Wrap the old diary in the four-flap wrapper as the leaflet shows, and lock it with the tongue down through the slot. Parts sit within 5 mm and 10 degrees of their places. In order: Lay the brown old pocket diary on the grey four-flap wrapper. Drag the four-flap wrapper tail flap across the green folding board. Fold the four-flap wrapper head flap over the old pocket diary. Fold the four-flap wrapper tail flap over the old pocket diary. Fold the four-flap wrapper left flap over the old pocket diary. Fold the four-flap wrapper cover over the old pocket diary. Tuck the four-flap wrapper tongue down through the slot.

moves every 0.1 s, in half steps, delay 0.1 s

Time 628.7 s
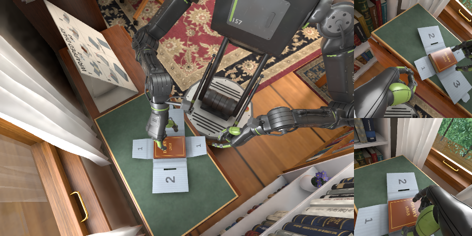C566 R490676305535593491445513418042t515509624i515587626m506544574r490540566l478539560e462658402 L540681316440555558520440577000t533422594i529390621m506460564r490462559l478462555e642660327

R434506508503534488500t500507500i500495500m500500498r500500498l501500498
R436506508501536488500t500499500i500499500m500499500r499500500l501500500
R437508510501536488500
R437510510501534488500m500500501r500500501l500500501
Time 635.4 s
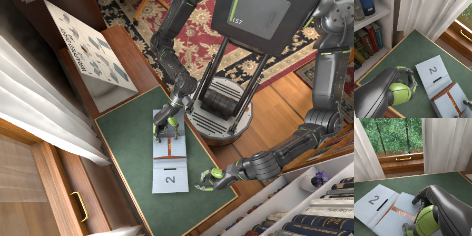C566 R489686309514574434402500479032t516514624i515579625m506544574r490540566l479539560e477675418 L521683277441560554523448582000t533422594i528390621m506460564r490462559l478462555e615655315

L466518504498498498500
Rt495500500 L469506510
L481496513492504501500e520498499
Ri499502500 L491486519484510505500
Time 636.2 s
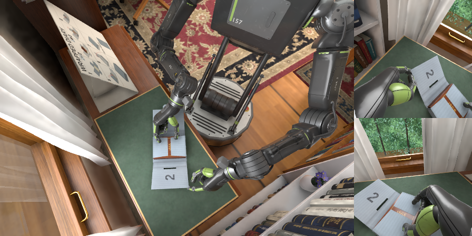C566 R489686309514574434402500479031t515515624i515579626m506544574r490540566l479539560e477676417 L515683279443566549534464587000t533422594i529390621m506460564r490462559l478462555e612656316

Ri499502499 L503472542472520508500
L503472550474520508500i500500501
Rt495499500 L502478556476520506500
R496514502i500501500 L500486560478518505500
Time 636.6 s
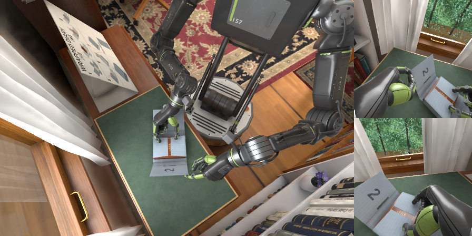C566 R489686309514573434402500479032t515515624i515579625m506544574r490540566l479539560e477675417 L516676287446572543549486586000t533422594i529390622m506460564r490462559l478462555e619657317

L500498562482514505500i501499499
L500506560484512505500
L498512556488510503500
L497518550490510503500i500502500
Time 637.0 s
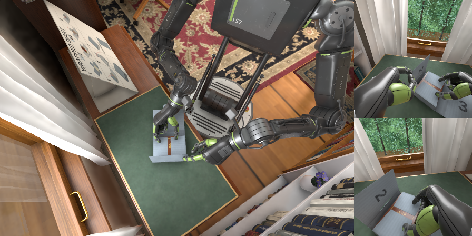C566 R489686309515574434402500478032t515515624i515579625m506544574r490540566l479539560e477675417 L517674299447576537558501581000t533422594i529389621m506460564r490462559l478462555e623660320

L497524542490510503500
L498528534490508503500
Ri500501501 L500530526486510505500i499502501
Rt494499500 L499530520482512505500
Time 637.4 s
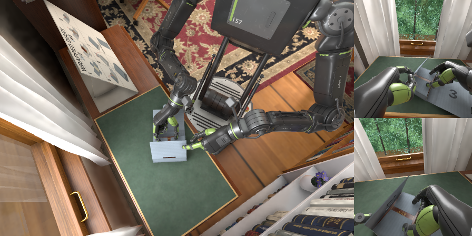C566 R489686309515574434402500479032t515515624i515579625m506544574r490540566l479539560e477675417 L517679308448578534563508577000t533422594i529390621m506460564r490462559l478462555e626664325

R498514504 L499532514482514505500
R499510508 L499534510482514505500i500501501
R497502522 L500534506482512503500
R495492538502498502500t494498499e500500498 L500536506484512503500i499500500
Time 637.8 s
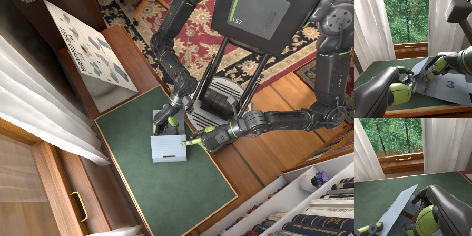C566 R489685309515574434402500479031t515515625i515580626m506544574r490540566l479539560e477676418 L517685310447580528569521569000t533422594i529391622m506460564r490462559l478462555e629666328

R492484553501488508500t496498499 L500534504484512505500i499500500
R490478557499480512500t503500500i500499499 L500532500484512505500
R488484555497474516500t505501500 L500524498486510503500
R487492551497470520500 L500514496490508503500
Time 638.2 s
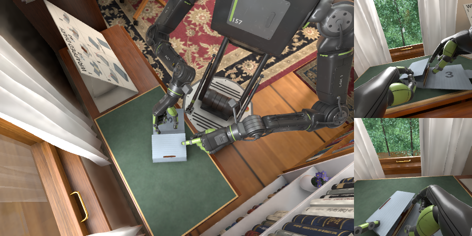C566 R488682319516575435404495471033t511513624i515580626m506544574r490540566l479539560e471673427 L518692310447581523574532559000t533422594i529390621m506460564r490462559l478462555e632665328

R489498549499470520500t502502500i500499500m500500499r500500499l500500499 L497498490494504500500
R489498545499470520500t501504500i500497500m499500500r499500500l501500500 L497482486
R491500543497470520500t501501500i500499500m500500499e470470524 L497476488
R493502541497470520500t500503500i500497500m500500501l500500501 L497478488i500501500e530460472
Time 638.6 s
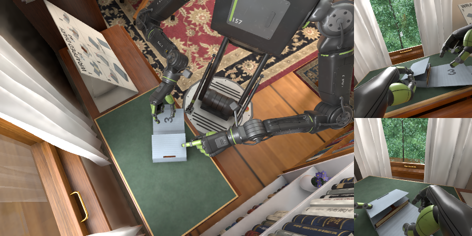C566 R487680329518577438415480451030t515516624i515578625m506544574r490540566l479539559e461664441 L518691307446582521576536555000t533422594i529390621m506460564r490462559l478462555e632663326

R493502541497470520500t500501500i500499500m501500500l500500499 L497482490e530460476
R493502541497470520500t500502500i500498500l500500501 L497486492i500501500e529466484
R495508544497470520500t500501500m500500499r501500499l500500499 Le530476492
R495516544497470520500t500499500i500500501m499500500r501500500l501500500 L497504508
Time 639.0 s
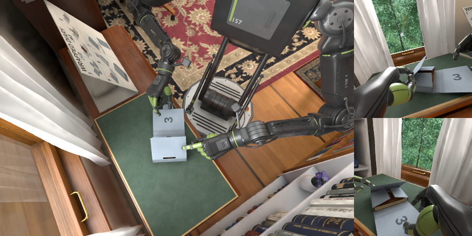C566 R486679338519579442433467433027t515518624i515576625m507544574r490540566l479539559e453651453 L518687303447582521576535555000t533422594i528391621m506460564r490462559l478462555e632659322

R497522540495470520500t500501500i500499500r500500499l500500499 L497510514
R496526534495472518500t500501500i500499500m500500501r500500501l500500501 L497516516
R499530518497476516500 L497522516
R500530504499482512500 L497526514i501501501
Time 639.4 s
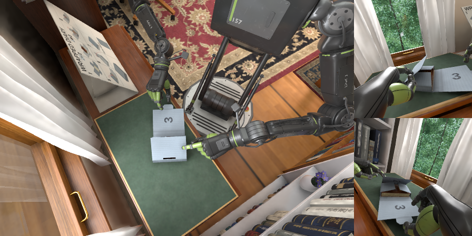C566 R486683346520581445456457421026t515518624i515575625m506544574r490540566l478539559e450641461 L518688304446582521576536555000t533422594i528390621m506460564r490462559l478462555e633660323

R500520500498490506500 L497528510
R498510500 L496528506
L498522502
L498518502
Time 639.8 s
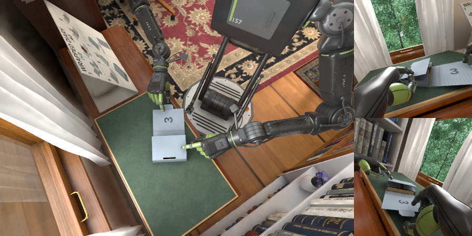C566 R487687346520582446466454418025t515519624i515575625m506544574r490540567l478539560e450642461 L518693306446582521576536555000t533422594i530390622m506460564r490462559l478462555e632662325

L498512500i499500500
L498508502
hold
L496504504i498501500
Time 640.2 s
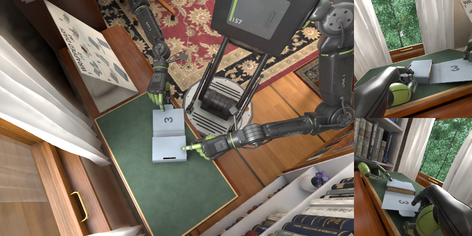C566 R487687346520582446466454418025t515519624i515575625m506544574r490540567l478539560e450642461 L518696305446582521576536554000t533422594i530389621m506460564r490462559l478462555e632662325

hold
Li497502500
hold
Li497503501
R494504504
hold
Li497503502
R494504502 L498504504i497504502
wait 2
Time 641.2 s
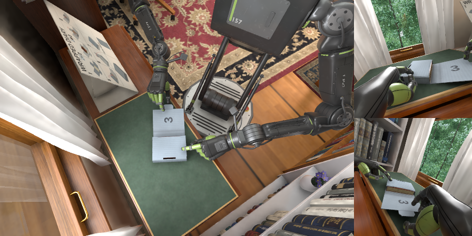C566 R487687346520582446466454418025t515519624i515575625m506544574r490540567l478539560e450642461 L518696305446582521576536554000t533422594i529389621m506460564r490462559l478462555e632662325

R502508496
R507510489 L498504502
R505508484
R499502480 L498506502
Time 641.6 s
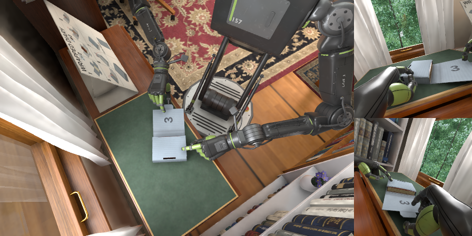C566 R488687344520582446466454418025t515519624i515575625m506544574r490540567l478539560e451644460 L518695305446582521576536554000t533422594i529390621m506460564r490462559l478462555e632662325

R497488482500500500500
R497472484
R497458480 L498504504
R496448470
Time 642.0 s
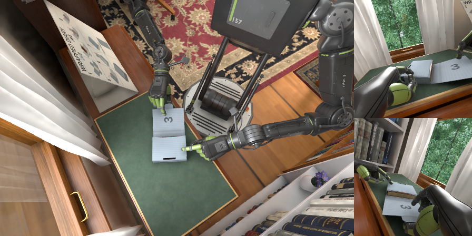C566 R488684340520582446466454418025t515519624i515575625m506544574r490540567l478539560e450645456 L518695304446582521576536554000t533422594i529390621m506460564r490462559l478462555e632662324

R499444458 Li497504502
R502444446
R502446438e493522396
R502452434 L498506504i497503501
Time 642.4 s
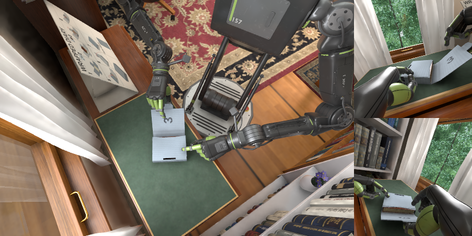C566 R489671330520582446466454418025t515519624i515575625m506544574r490540567l478539560e447644447 L518695304446582521576536554000t533422594i529390622m506460564r490462559l478462555e632662324

R501462428t500499500
R501472426
R503486428496500500500
R505498431490500499500
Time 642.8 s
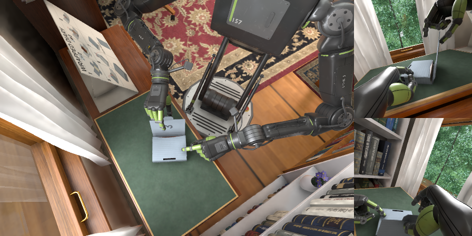C566 R490662315520582446466454418026t515518624i515575625m506544574r490540567l478539560e446645430 L518695304446581521576536554000t533422594i529390621m506460564r490462559l478462555e632662324

R506510439484500499500t500501501 Li497504501
R505516452478500499500t500501500
R501522462480502497500e545548453
R500528470484502499500 Li498504501
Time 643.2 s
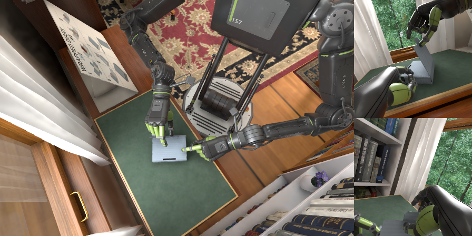C566 R492662301520576438467446423026t515518625i515575625m506544574r490540567l478539560e451653420 L518695304446582521576536554000t533422594i528390621m506460564r490462559l478462555e632662324

R503532480490500501500
R503536490
R502534498502500500500 Li498505502
R502534506506500500500
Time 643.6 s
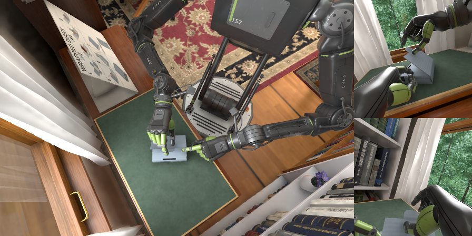C566 R492668295521571432466440427025t515519624i515575625m506544574r490540567l478539560e457659418 L518695304446582521576536554000t533422594i529390621m506460564r490462559l478462555e632662324

R503530512512500499500
R501526514518502501500
R498520504524502502500
R500516494530500502500e493462426
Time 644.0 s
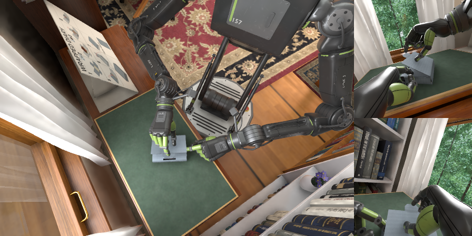C566 R493674297520576439466447423025t515519624i515575625m506544574r490540567l478539560e456658418 L518695304446582521576536554000t533422594i529390621m506460564r490462559l478462555e632662324

R499512490536498502500
R497510492538498503500i500499500r500500499
R499510492538500503500t500500501
R500510494538500501500t500499501
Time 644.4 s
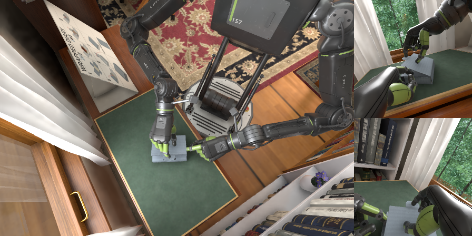C566 R493677296519590460467467411025t515519624i515575625m506544574r490540566l478539560e452649407 L518695304446582521576536555000t533422594i529390621m506460564r490462559l478462555e632662324

R500512496538500501500t500504499i500495499m500500499l500500499
R500512496538500501500t500507499i500492499m500500497r500500498l501500497
R500510498536500502500r500500497
R500510500536500504500t501507499i501493499m500500497r500500497l501500497
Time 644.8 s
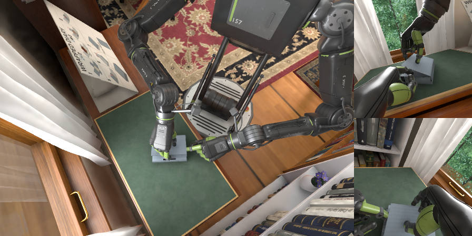C566 R493679295517598487467493406022t515521624i515572625m506544573r490540565l479539559e454642396 L518696304446581521576536555000t533422594i529390621m506460564r490462559l478462555e632662324

R500508500534500504500t501508499i501492499m500500497r500500497l500500497
R502506502528500502500t500508499i501493499m500500497r500500497 Li498505502
R502504504518500501500t500503500i500497500m500500497r500500497l500501498
R500504506510500499500t500502500m500500497r500501498
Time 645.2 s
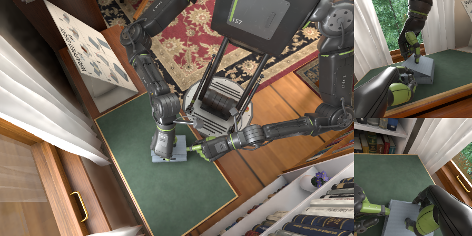C566 R494681295515598512467516407011t516528624i516565624m506543569r490540561l479539555e459637386 L518695304446581521576536555000t533422594i529390621m506460564r490462559l478462555e632662324

Ri499498500m500501498l500501499
Ri500497500r499502499
R498502502496500500500t500502500r499501500
R498502502492500501500m500500501
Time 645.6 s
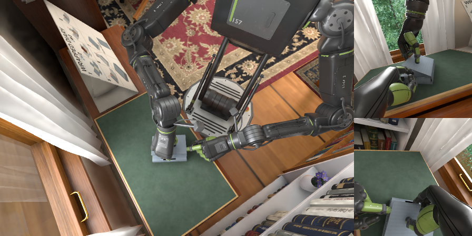C566 R494681296515597516467521408010t515529624i516564625m506544566r490541559l479540554e459636384 L518695304446582521576536555000t533422594i529390621m506460564r490462559l478462555e632662324

R496500502484500499500t500501500i500500499r500499500
R494498500476500498500t500500499i500501500m500499500r501499500e502506502 Li497505502
R494498500470500498500t500498500i500503500m500500499
R494496500470502498500t500500499i500501500
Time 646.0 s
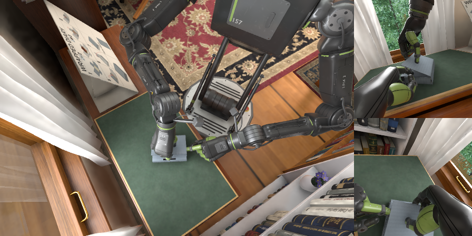C566 R494680295516599506467511406012t515527624i516565625m506544567r490541559l478540554e457638388 L518695304446581521576536555000t533422594i529390621m506460564r490462559l478462555e632662325

R496496502472500498500t500499500i500502500
R496496502474500498500t500495500i499506500m500500502r500500502l500500502
R498496504482500497500t500494500i499508500m500499505 L503498508
R498498504490500499500t500493500i499507500m500500506r500499503 L509492509502500498500
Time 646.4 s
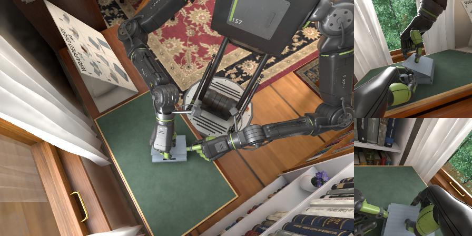C566 R493678295517597485467491406018t515523624i516570625m506544566r491540560l478540554e454642396 L518695304446581521576536555000t533422594i528390622m506460564r490462559l478462555e632662324

R496500504i500502500m500500505r500499503l500500502 L522486506508496499500
Rt500496501m500500503r499500502 L536482502514492501500i500503500
R500504504502500500500m500500502r499501503l501499504 L540484493520488503500i501499499
R500506504506500500500t501500500 L533488486524484502500i502496498
